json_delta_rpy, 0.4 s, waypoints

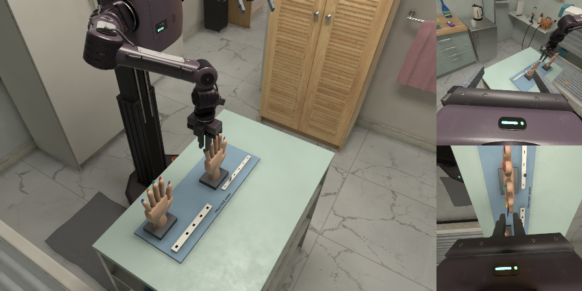R 485 -283 236, 0 -5 -100, 100 -1 0, 16. L 416 218 518, 64 -65 -41, -69 -72 5, 110. Base. Camera 968 -987 1107, -36 60 -71, 86 52 0

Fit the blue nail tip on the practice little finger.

{"right": {"position": {"x": -34.9, "y": 8.1, "z": 67.3}, "rotation": {"roll": 0.4, "pitch": 0.2, "yaw": 0.0}, "grip": 0.51}, "left": {"position": {"x": 0.0, "y": 0.0, "z": -0.1}}, "base": {"forward": 0.0, "left": 0.1, "turn_left": 0.0}}
